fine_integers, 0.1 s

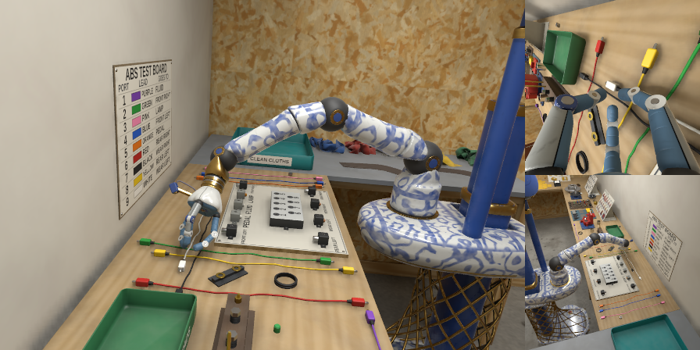R 703 326 50, 20 72 -67, -17 -65 -74, 21, tips 0 -19 147, 16 9 147, -16 9 146. Base. Camera 524 1164 516, 2 -95 -31, -100 -5 8
70308,32604,4963,-22883,3007,-1385,2077,0,-1856,14674,1593,894,14685,-1581,927,14635,0,0,0

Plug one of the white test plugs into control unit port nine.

70448,33005,4631,-22886,3004,-1384,2499,0,-2156,14674,1893,1094,14685,-1881,1027,14635,3,-15,-5
